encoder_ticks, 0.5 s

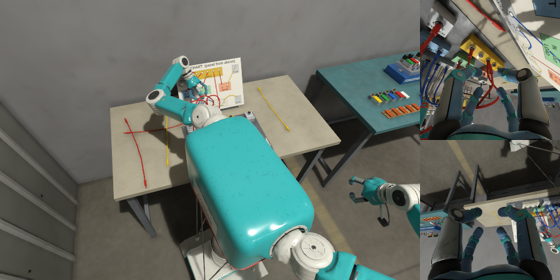R joints 93 81 -77 130 106 -53 -42, 384 -169 337, 22 48 -85, -39 84 38, 40, tips 0 -27 124, 27 0 124, 0 27 123, -27 0 123. L joints -40 60 52 80 105 -99 -130, 148 668 175, 34 -47 -81, 11 88 -46, 40, tips 0 27 123, 27 0 123, 0 -27 123, -27 0 123. Torso joints 553. Base. Camera -243 -281 1075, 26 56 -79, 91 -42 1
3104,2972,1176,3529,3258,1443,1571,40,0,-27,124,27,0,124,0,27,123,-27,0,123,1591,2729,2637,2960,3237,918,573,40,0,27,123,27,0,123,0,-27,123,-27,0,123,553,0,0,2048

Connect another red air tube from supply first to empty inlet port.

3104,2973,1176,3530,3258,1443,1571,40,0,-28,124,27,0,124,0,26,123,-27,0,123,1635,2711,2568,2968,3214,942,573,20,0,19,122,17,0,121,0,-17,121,-18,0,121,553,0,0,2048
